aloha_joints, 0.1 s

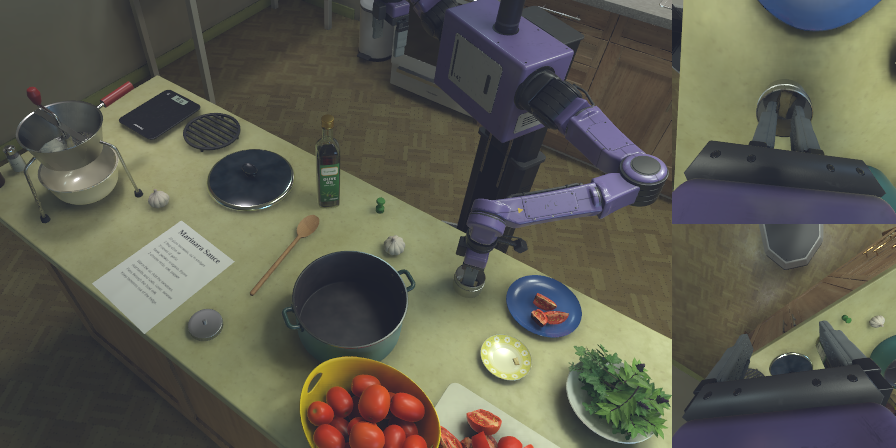R joints 151 43 72 115 0 -119 107, 335 -127 351, 0 0 -100, 0 100 0, 94. L joints 138 88 34 111 -62 -98 4, 425 437 45, 0 0 -100, 75 67 0, 23. Torso joints 795. Base. Camera 1084 969 1116, -32 -58 -75, -88 47 1
[2.402, 1.529, 0.590, 1.930, -1.075, -1.702, 0.065, 0.25, 2.638, 0.752, 1.256, 2.001, -0.003, -2.077, 1.875, 1.00, 0.795, 0.000, 0.000, 0.000]

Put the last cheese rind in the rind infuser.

[2.396, 1.527, 0.586, 1.930, -1.083, -1.688, 0.059, 0.25, 2.639, 0.753, 1.256, 2.001, -0.002, -2.077, 1.875, 1.00, 0.795, 0.000, 0.000, 0.000]
